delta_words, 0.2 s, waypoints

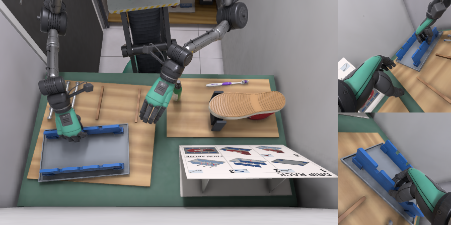R -311 853 246, -4 100 2, 28 3 -96, 4, tips 18 35 124, 27 55 125, 4 52 125, -12 49 121, -27 52 110. L -49 765 310, -20 97 -16, 43 24 87, 75, tips 15 -2 125, 21 -92 126, 4 -92 126, -12 -92 122, -27 -90 109. Base. Camera 911, 2 93 36, 100 -3 0

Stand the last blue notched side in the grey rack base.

R right 3 down 17 away 2 tipaway 1 ccw 1 close 4t498531486i492482491m501496498r500499499l500500500 L down 1 near 1 tipaway 0 open 1t500500500i500500500r500500500l499497499 B500500500
